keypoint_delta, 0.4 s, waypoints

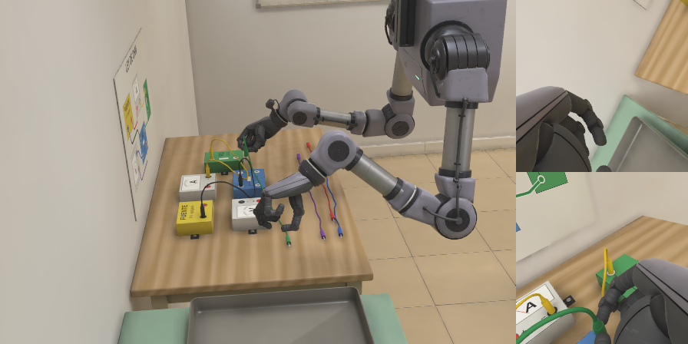R -88 817 1899, -47 71 -52, -62 16 77, 0, tips 14 35 108, 22 55 110, 5 45 63, -12 43 55, -28 41 51. L -3 713 1216, -19 90 -38, 97 12 -21, 10, tips 15 -29 108, 22 -64 109, 5 -44 74, -11 -40 66, -27 -38 59. Base. Camera 918, -2 42 91, 100 6 0

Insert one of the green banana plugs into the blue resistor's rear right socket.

R483517482498501502504500495t502507497i499493496m500499501r500500500l500500500 L500500500504501500496500502t499501500i500499500m500500500r500500499l500500500 B500500500
